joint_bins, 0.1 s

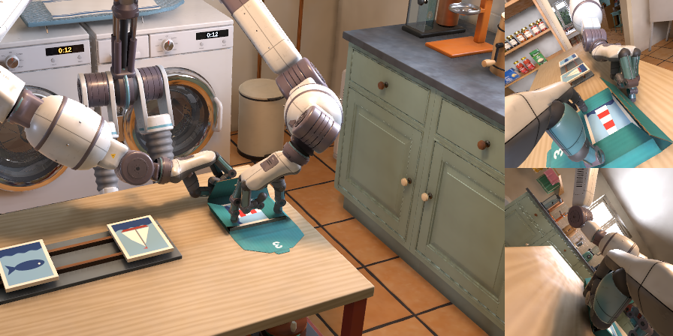R joints 90 37 -118 100 38 22 5, 568 89 25, 27 62 -74, -18 78 59, 0, tips 30 54 100, 26 59 154, 8 54 93. L joints 55 26 -34 81 76 -90 -58, 693 117 35, -12 0 -99, 0 100 1, 62, tips 23 -2 153, 21 -114 155, 9 -54 93. Torso joints 522. Base. Camera 2025 -499 937, -80 36 -47, 39 92 4

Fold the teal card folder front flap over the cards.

128 128 128 128 128 128 128 0 128 128 128 128 128 128 128 128 128 128 128 128 128 128 128 128 133 128 128 128 128 128 128 128 128 128 128 128 128 128
